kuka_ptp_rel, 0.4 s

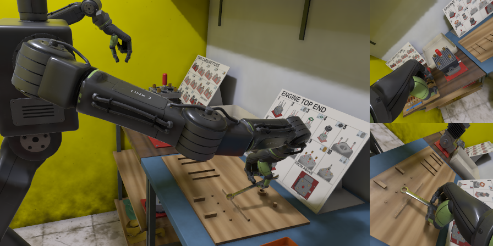R joints 68 29 -74 46 106 -76 -86, 573 -211 72, 2 -7 -100, -7 99 -7, 3, tips 18 33 107, 18 57 108, 6 45 63, -10 43 56, -22 42 51. L joints 101 109 -72 134 92 -80 25, 305 404 342, 0 0 -100, -100 1 0, 10, tips 15 -29 124, 15 -65 126, 6 -44 74, -10 -40 66, -22 -39 60. Torso joints 470. Base. Camera 67 -875 559, 35 87 -35, 93 -36 4

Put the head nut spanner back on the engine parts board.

R: PTP_REL {A1 -0.85, A2 -2.11, A3 1.34, A4 -8.26, A5 0.14, A6 0.27, A7 -4.56}
R: GRIP(0.0)
L: PTP_REL {A1 0.03, A2 0.05, A3 0.02, A4 0.05, A5 0.03, A6 -0.02, A7 -0.01}
L: GRIP(9.6)
